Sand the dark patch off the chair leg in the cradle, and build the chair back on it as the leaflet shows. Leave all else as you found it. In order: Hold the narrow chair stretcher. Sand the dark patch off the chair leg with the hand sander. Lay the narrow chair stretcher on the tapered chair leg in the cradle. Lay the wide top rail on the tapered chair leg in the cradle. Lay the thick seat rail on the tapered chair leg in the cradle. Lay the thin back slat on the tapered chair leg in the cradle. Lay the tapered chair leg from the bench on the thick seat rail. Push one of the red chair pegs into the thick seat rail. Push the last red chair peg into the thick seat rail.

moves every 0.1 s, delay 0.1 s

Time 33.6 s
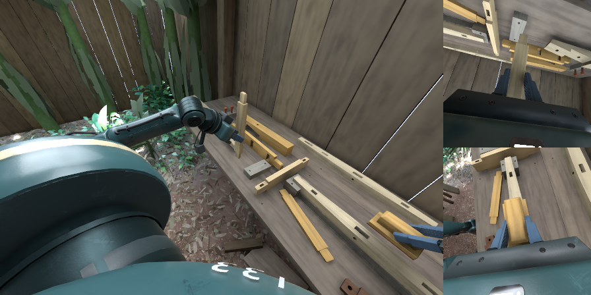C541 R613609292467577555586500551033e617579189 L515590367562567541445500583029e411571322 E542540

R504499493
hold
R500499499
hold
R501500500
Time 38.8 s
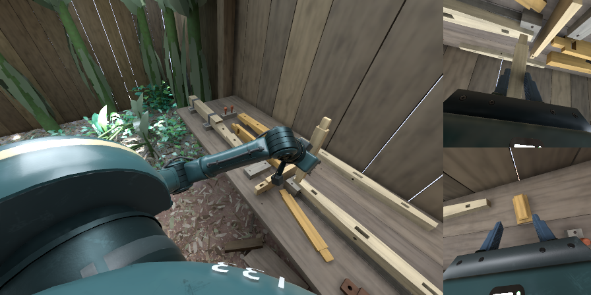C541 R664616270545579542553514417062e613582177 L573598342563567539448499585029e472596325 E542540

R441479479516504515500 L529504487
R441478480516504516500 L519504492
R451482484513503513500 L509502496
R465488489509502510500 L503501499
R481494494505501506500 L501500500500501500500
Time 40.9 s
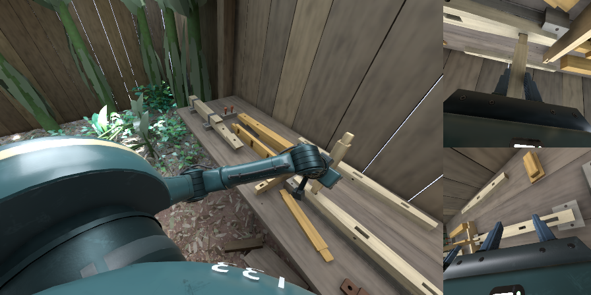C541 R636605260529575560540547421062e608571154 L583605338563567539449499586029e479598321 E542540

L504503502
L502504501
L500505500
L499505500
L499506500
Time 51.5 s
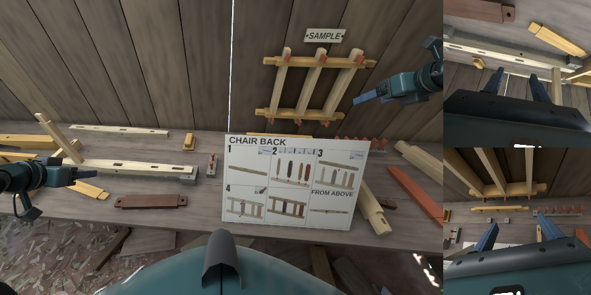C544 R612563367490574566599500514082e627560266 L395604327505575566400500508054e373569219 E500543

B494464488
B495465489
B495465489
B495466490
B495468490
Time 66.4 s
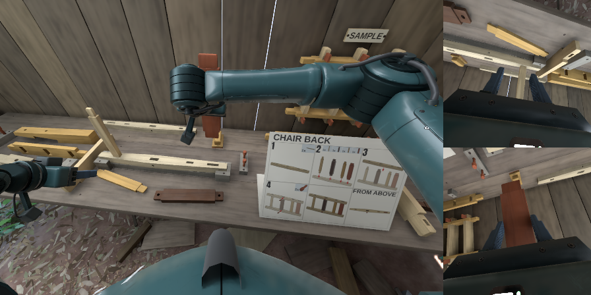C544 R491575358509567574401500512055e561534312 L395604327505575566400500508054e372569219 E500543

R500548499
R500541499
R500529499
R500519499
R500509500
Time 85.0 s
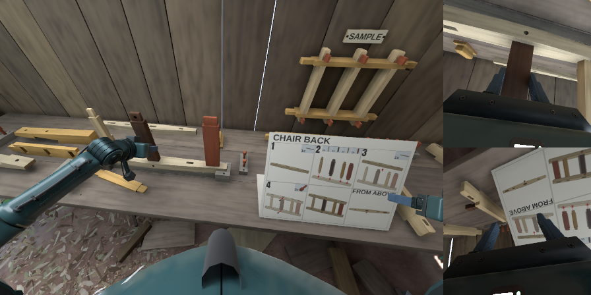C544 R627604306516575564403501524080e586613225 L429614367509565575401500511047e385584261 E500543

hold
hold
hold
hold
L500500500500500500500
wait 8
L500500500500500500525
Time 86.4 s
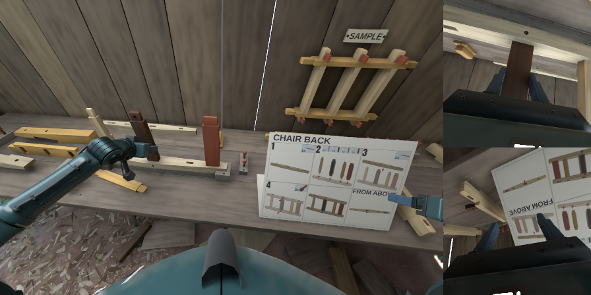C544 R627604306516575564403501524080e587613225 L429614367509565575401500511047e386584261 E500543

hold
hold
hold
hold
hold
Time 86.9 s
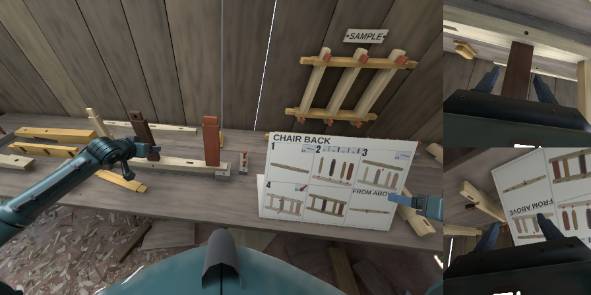C544 R627604306516575564403501524080e587613225 L429614367509565575401500511072e386584261 E500543

L499499494
L499497483499500501500
L497493469
L495488457
L495489458498502502481
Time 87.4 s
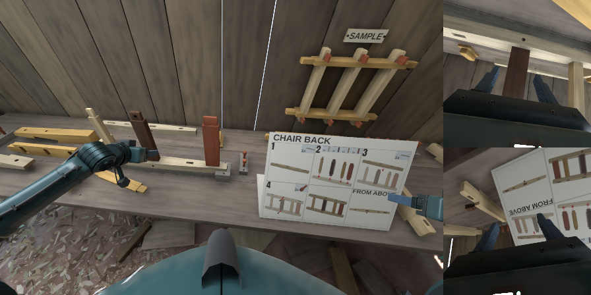C544 R627604306516575564403501524080e587613225 L427611355508566575401500511072e379580252 E500543

L497495472496506506500
L498501482493511512500
L497503482489516517500
L495502481487518520500
L491502483487519521500
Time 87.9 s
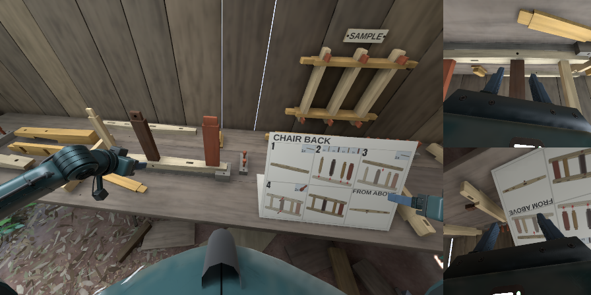C544 R627604306516575564403501524080e587613225 L426610342506578562408480534053e374570250 E500543

L486502488487519522500
L481502494486519522500
L478502498486519521500
L477502500487520521500
L476501500487520521500
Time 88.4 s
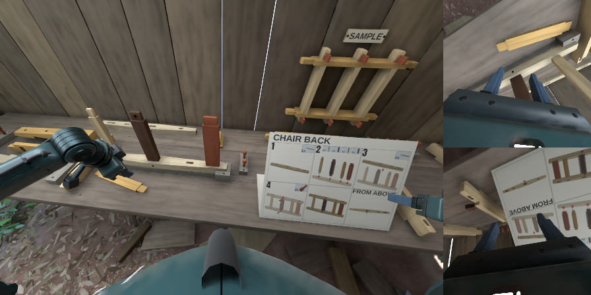C544 R627604306516575564403501524080e587613225 L416611338491591541440462570053e374567257 E500543

L476501500487519521500
L479502501487519522500
L483506503487519522500
L488510506487519521500
L493513508488519521500
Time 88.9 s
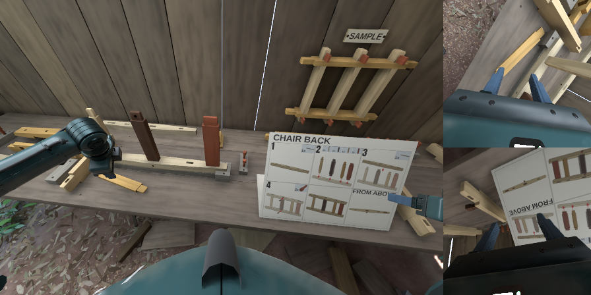C544 R627604306516575564403501524080e587613225 L406613339470591527479466592053e377567263 E500543

L496516509488519522500
L498517509487519521500
L498516509488518520500
L498513508490516518500
L499510506492513514500
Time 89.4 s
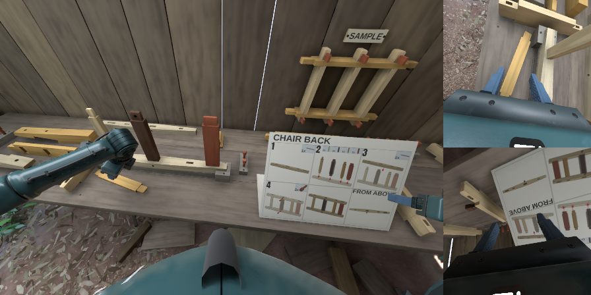C544 R627604306516575564403501524080e587613225 L404622344443579521525492597053e386571276 E500543

L500507505494509510500
L500504503496505506500
L500502501
L499501500500501501500
hold
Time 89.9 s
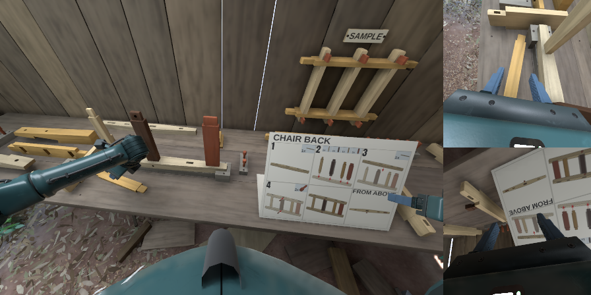C544 R627604306516575564403501524080e587613225 L403624346437574522534501594053e389572278 E500543

hold
hold
L498510501500500499511
L496520501
L495529501501500499500
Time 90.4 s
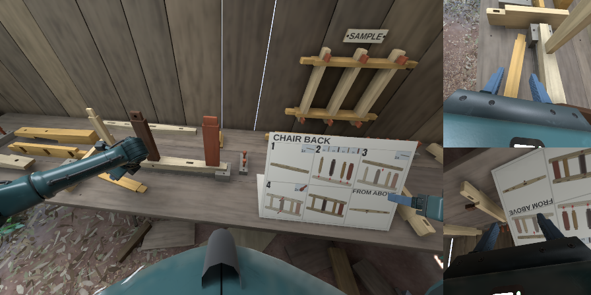C544 R627604306516575564403501524080e587613225 L402629346437574522534501594063e389574278 E500543

L494531502
L494529502
L496523502500501500500
L498515501
L498510501
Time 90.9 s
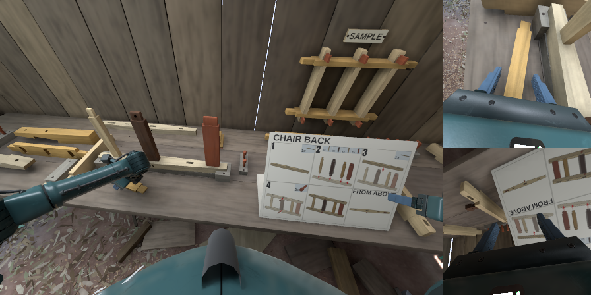C544 R627604306516575564403501524080e587613225 L400642347437574523535500594064e391578277 E500543

L499506500
hold
hold
L500499500500500500460
L500499500500500500460
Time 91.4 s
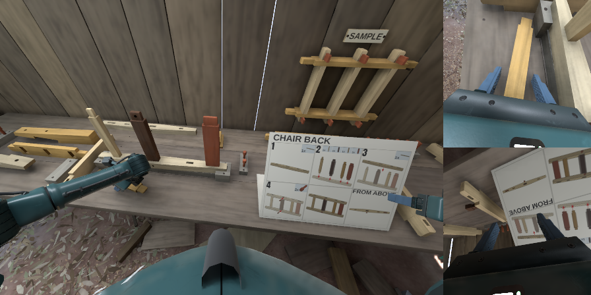C544 R627604306516575564403501524080e587613225 L400643347438574523535500594061e391579277 E500543

L500500500500500500460
L500500500500500500460
L500500500500500500460
L500500500500500500490
L500500500500500500490
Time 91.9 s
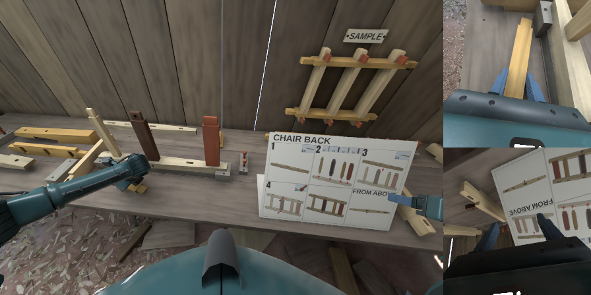C544 R627604306516575564403501524080e587613225 L400643347438574523535500594037e391579277 E500543

L500500500500500500490
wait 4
L500485500
L500468500
L499451500501499499500
L499442498501498498500e486475500
L500438495504493493500
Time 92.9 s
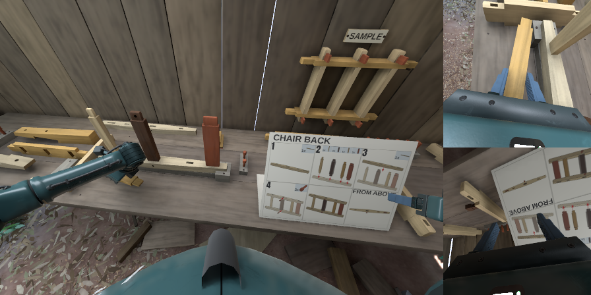C544 R627604306516575564403501524080e587613225 L399628347438575524534499594037e388574276 E500543

L501439491508487486500
L501441487511482481500
L502444486513480479500
L511452487514479478500
L522462489514478477500
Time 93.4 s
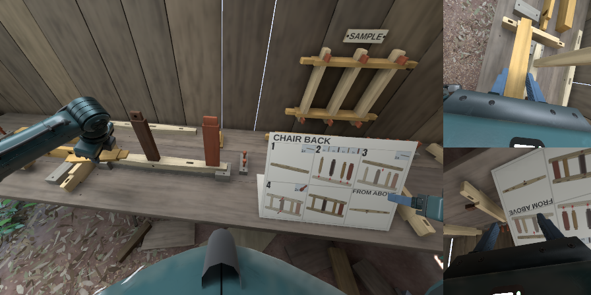C544 R627604306516575564403501524080e587613225 L402594340459588525498472596037e378561269 E500543

L539477492513478477500
L552489493514478476500e505503507
L561497495514479477500e507504510
L563499495513480477500
L565500496514479476500
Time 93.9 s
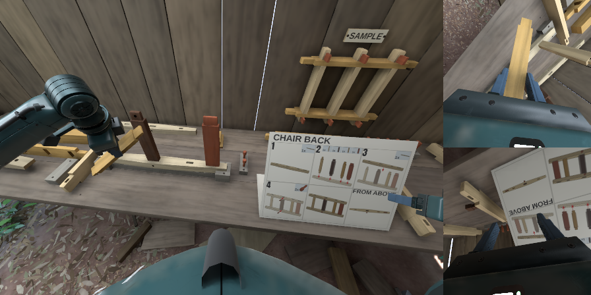C544 R627604306516575564403501524080e587614225 L426587337483592536453461579037e380562272 E500543

L564500496514479476500
L563498498514479476500
L559498502514479476500
L546498516513479477500
L534497530513479478500
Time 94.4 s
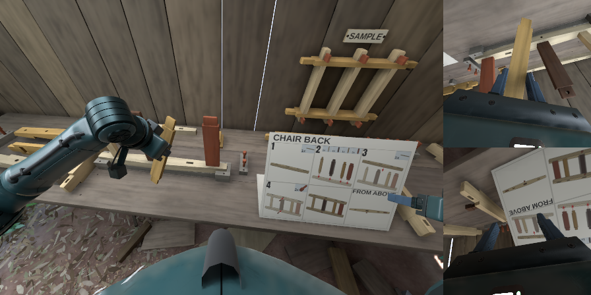C544 R627604306516575564403501524080e586613225 L459587337504582557414474543037e393575281 E500543

L520498539512481480500
L509498541511484483500
L503498533508489488500
L501499522505493492500
L500499512503496496500
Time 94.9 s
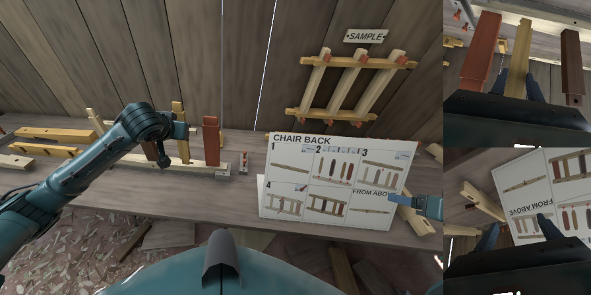C544 R627604306516575564403501524080e587613225 L467586356508568572401498513037e404583284 E500543

L499499505
hold
L499500501500500500500
hold
L500500500
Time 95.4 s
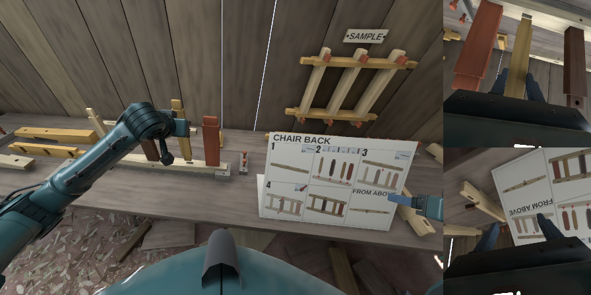C544 R627604306516575564403501524080e587613225 L466586358508567574401500510037e404584284 E500543

hold
L500502500
L500504501
L500506502
L500506501
L501505501
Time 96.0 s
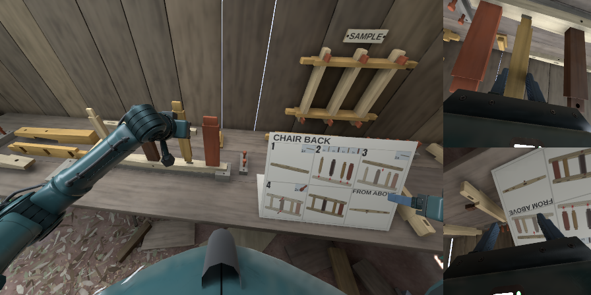C544 R627604306516575564403501524080e587613225 L466588358508567574401500510037e404585284 E500543

L501505501
L501506502
L500506502
L500504502
L500504503
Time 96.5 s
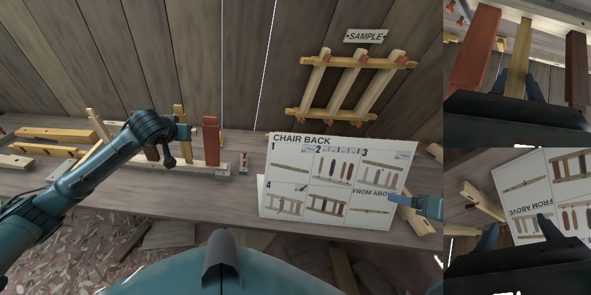C544 R627604306516575564403501524080e587613225 L467591359508567574401500510037e405586283 E500543

L501504503e498498501
L501505503e498498501
L500504504
L500504504
L500504502
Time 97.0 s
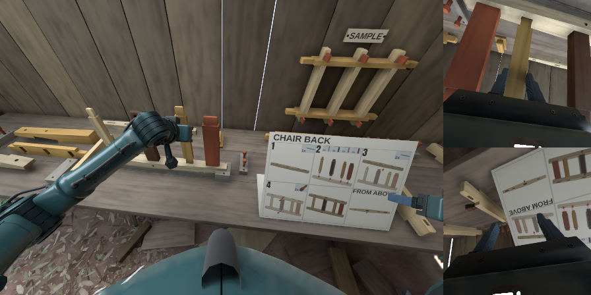C544 R627604306516575564403501524080e587613225 L467593361508567574401500510037e404586283 E500543

L500505499
L500505499
L500506500
L500506500
L500506500
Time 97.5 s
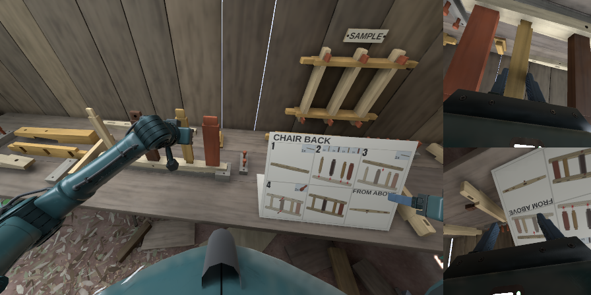C544 R627604306516575564403501524080e587613225 L467596361508567574401500510037e404587282 E500543

L500505500
L500505500
L500506499
L500506500
L500505500
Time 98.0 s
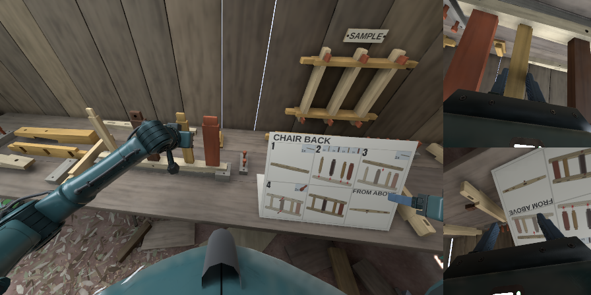C544 R627604306516575564403501524080e587613225 L467599361508567574401500510037e404588281 E500543

L500505500
L500506500
L500506500
L500509500
L500511500
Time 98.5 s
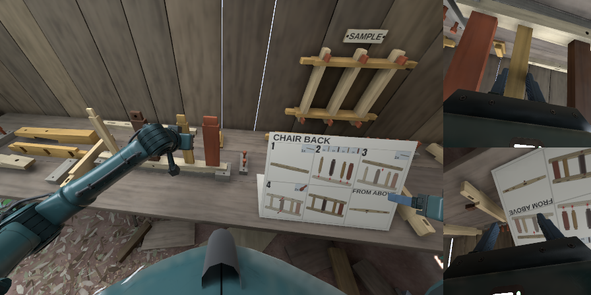C544 R627604306516575564403501524080e587613225 L467600362508566575401500510037e404589280 E500543

L500501500
hold
hold
L500501500500500500500
hold
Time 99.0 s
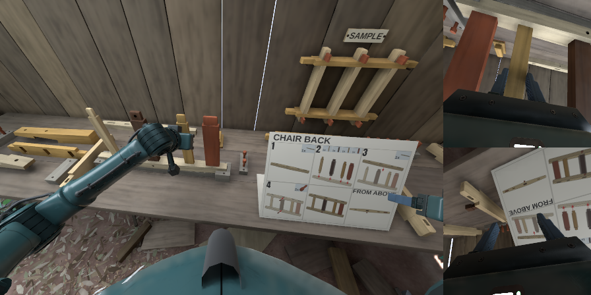C544 R627604306516575564403501524080e587613225 L467600361508566574401500510037e404589280 E500543

hold
L500501500499500500525
hold
hold
hold
L500499500
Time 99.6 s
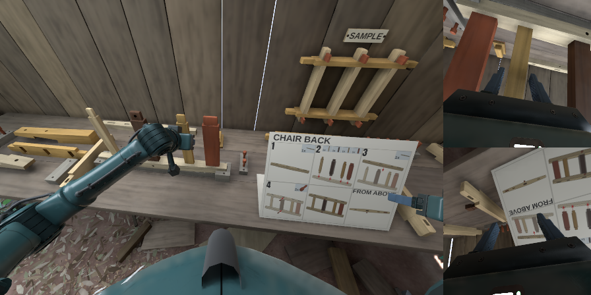C544 R627604306516575564403501524080e587613225 L467600361508567574401500510061e404589280 E500543

hold
L500498494
L498496483
L496493470
L495489459
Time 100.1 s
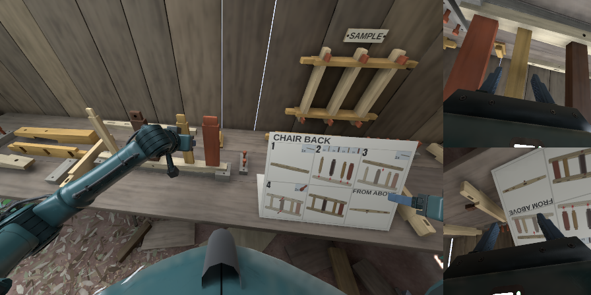C544 R627604306516575564403501524080e587613225 L466599356508567574401500510062e402589278 E500543

L490490459500497499500
L480496471498491495500
L469503483497484490500e483499479
L457507484495477486500
L450508482495472484500
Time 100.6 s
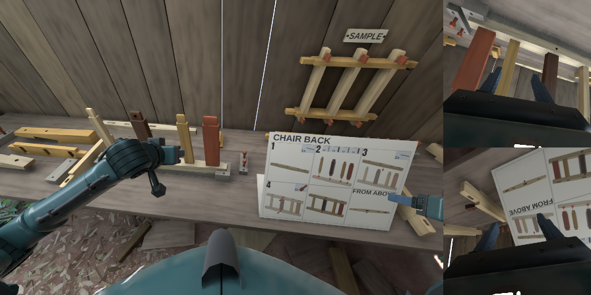C544 R627604306516575564403501524080e587613225 L458597341504568573400508498062e395589269 E500543

L447508480495470483500
L447508479495470483500
L448508479494471483500e477488463
L449509480494472483500e478484463
L450509480495471483500e481484462
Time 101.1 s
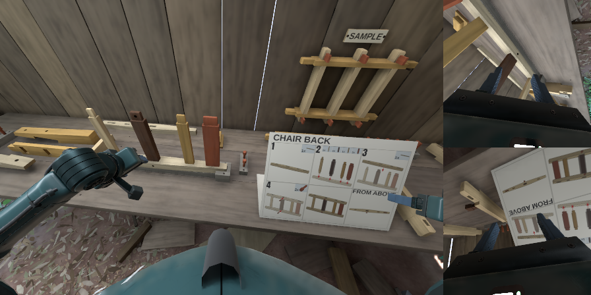C544 R627604306516575564403501524080e586613225 L428601329488577563426536442062e381585246 E500543

L449509479495470483500e485486461
L450507479495471483500e492492463
L449508479495471484500
L449508479495471484500
L449509478494471483500
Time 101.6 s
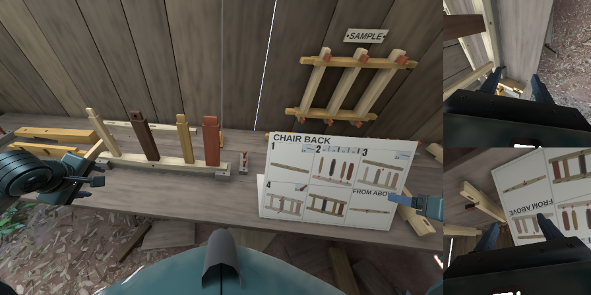C544 R627604306516575564403501524080e587613225 L404605319485586549475544414062e377581229 E500543

L450508478494471483500
L451508479495471483500
L450508479495470483500
L452509479494471484500
L452508479494471484500e501501501
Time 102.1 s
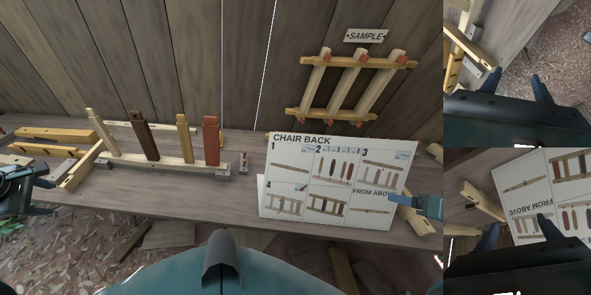C544 R627604306516575564403501524080e587613225 L374610305493595532543532415062e384590220 E500543

L453508480494471483500e495493500
L452507480495471483500e490486500
L457506482495474485500e491488502
L466505486496479489500e492490504
L479503492497487493500e494491502
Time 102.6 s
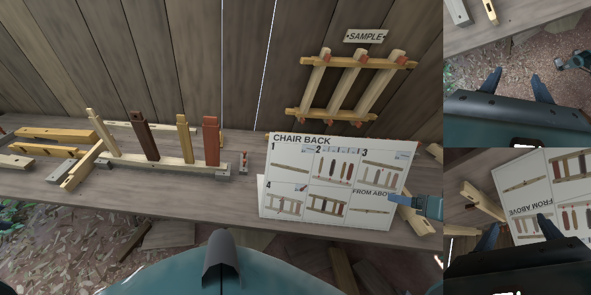C544 R627604306516575564403501524080e587613225 L352614295508597523583507444062e381586220 E500543

L491501496e496495500
L498500499500499500500e499498499
hold
hold
hold
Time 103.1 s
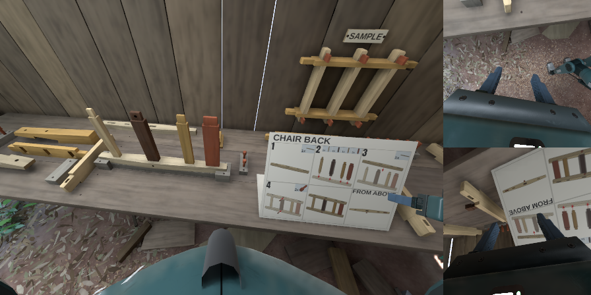C544 R627604306516575564403501524080e586613225 L346614293512597523589500454062e379583221 E500543

B499502497
B498505493
B497508488
B496511484
B494514480
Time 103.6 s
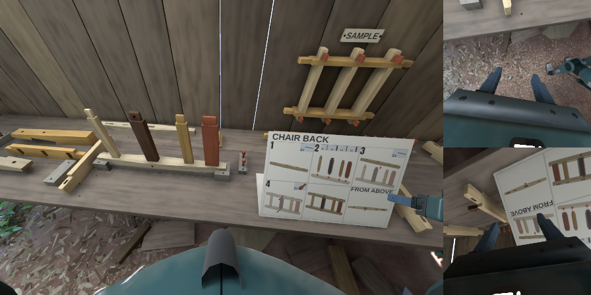C544 R627604306516575564403501524080e586613224 L346614293511597522589500454062e379583221 E500543

B493517477
B492519473
B492521469
B491523466
B490526463
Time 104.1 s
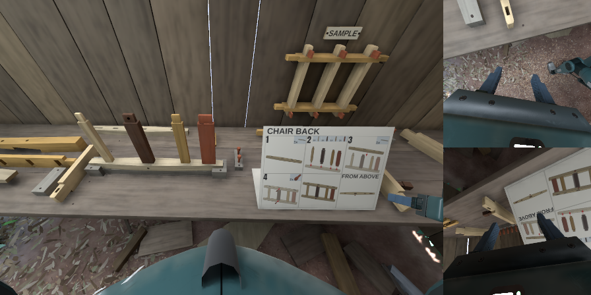C544 R627604306516575564403501524080e585613223 L346614293511597522589500454062e378583222 E500543

B489529459
B489531456
B488532454
B488533452
B487535449
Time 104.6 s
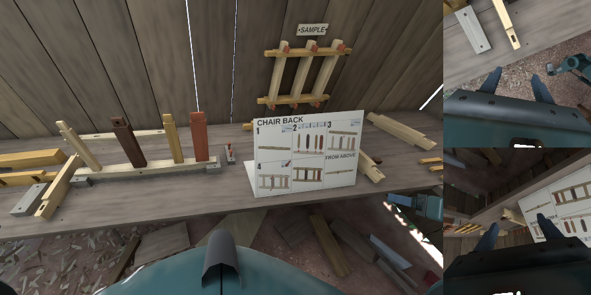C544 R627604306516575564403501524080e587613225 L347615293511597522589500454062e379583221 E500543

B487537447
B486539446
B486540444
B486540442
B485541441
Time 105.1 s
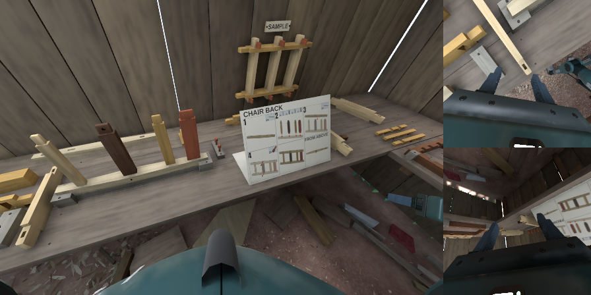C544 R627604306516575564403501524080e586613225 L347614293511597522589500454062e379583221 E500543

B485541442
B485541442
B486541441
B486541441
B485541442
